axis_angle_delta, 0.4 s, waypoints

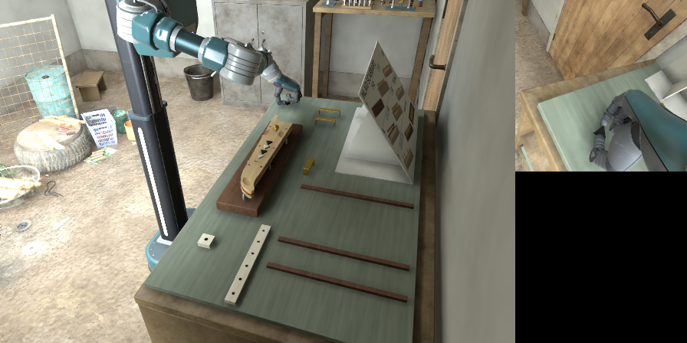R 416 182 9, -1 0 -100, 86 51 -1, 6, tips 17 31 106, 18 61 108, 7 43 74, -10 40 66, -21 39 59. Base. Camera 810 -1137 700, -31 75 -59, 94 35 -4

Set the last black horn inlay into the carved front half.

position: 0.0 0.0 0.0; gripper: 0.2; thumb: 0.1 0.2 -0.1; index: 0.0 -0.4 -0.1; middle: 0.0 0.0 -0.5; ring: 0.0 0.0 -0.5; little: 0.0 0.0 -0.3
base: 0.0 0.0 0.0
